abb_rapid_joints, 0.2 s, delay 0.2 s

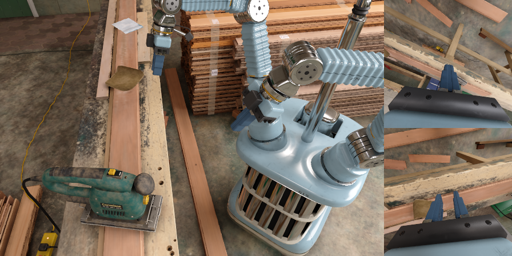R joints -2 -18 -23 88 -19 82 16, 328 -494 870, 33 -3 -95, 64 74 20, 28. L joints -44 18 8 81 -15 66 21, 427 -119 901, 32 -42 -85, 55 81 -19, 0. Torso joints 247. Camera 913 102 1438, -55 -42 -72, -60 80 -1
T_ROB_R: MoveAbsJ [-2.4,-17.9,-23.1,88.5,-19.3,81.7,15.9], vmax, fine, tool0;
T_ROB_R: g_MoveTo 27.9;
T_ROB_L: MoveAbsJ [-43.9,18.3,8.4,80.5,-14.7,65.7,21.4], vmax, fine, tool0;
T_ROB_L: g_MoveTo 0.0;
Set_torso [246.9];

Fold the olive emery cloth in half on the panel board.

T_ROB_R: MoveAbsJ [-0.7,-17.0,-39.2,83.7,-13.7,73.3,12.2], vmax, fine, tool0;
T_ROB_L: MoveAbsJ [-47.3,26.7,11.7,79.9,-17.1,48.0,17.9], vmax, fine, tool0;
T_ROB_L: g_MoveTo 0.1;
